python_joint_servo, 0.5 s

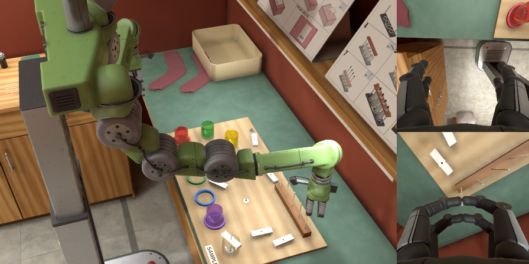R joints 13 34 34 29 140 119 66, 640 -328 130, 0 0 -100, 50 87 0, 0, tips 18 -8 130, 18 6 130, -18 6 130, -18 -6 130. L joints 63 -53 95 76 106 164 133, 216 455 205, 0 0 -100, 0 -100 0, 126, tips 18 74 147, 18 -74 147, -18 -74 147, -18 74 147. Torso joints 822. Base. Camera 15 -1151 1301, 21 73 -65, 96 -29 -2
right.servo_j([0.232, 0.600, 0.594, 0.499, 2.438, 2.085, 1.152])
right.gripper.move(0.000)
right.move_thumb(0.018, -0.008, 0.130)
right.move_index(0.018, 0.006, 0.130)
right.move_middle(-0.018, 0.006, 0.130)
right.move_ring(-0.018, -0.006, 0.130)
left.servo_j([1.092, -0.929, 1.656, 1.333, 1.848, 2.860, 2.326])
left.gripper.move(0.126)
left.move_thumb(0.018, 0.074, 0.147)
left.move_index(0.018, -0.074, 0.147)
left.move_middle(-0.018, -0.074, 0.147)
left.move_ring(-0.018, 0.074, 0.147)
torso.move(0.822)
base.move(0.000, 0.000, 0.000)

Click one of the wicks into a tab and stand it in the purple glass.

right.servo_j([0.091, 0.187, 0.964, 0.702, 2.269, 2.354, 1.124])
right.move_thumb(0.018, 0.000, 0.124)
right.move_index(0.018, -0.007, 0.121)
right.move_middle(-0.018, -0.007, 0.121)
right.move_ring(-0.018, 0.006, 0.121)
left.servo_j([1.091, -0.929, 1.656, 1.333, 1.847, 2.860, 2.327])
